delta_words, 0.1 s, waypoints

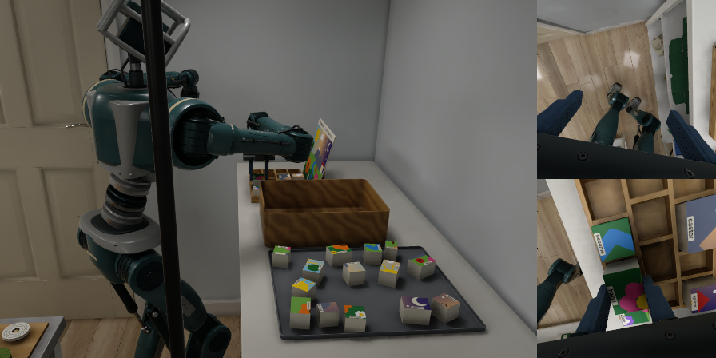R -29 560 1494, 0 100 0, 100 0 7, 41. L -291 439 1650, 0 100 -1, 94 0 -35, 110. Base. Camera 630, 0 35 94, 100 -1 0

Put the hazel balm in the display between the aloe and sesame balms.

R down 16 ccw 1 close 2 L right 0 B500500500
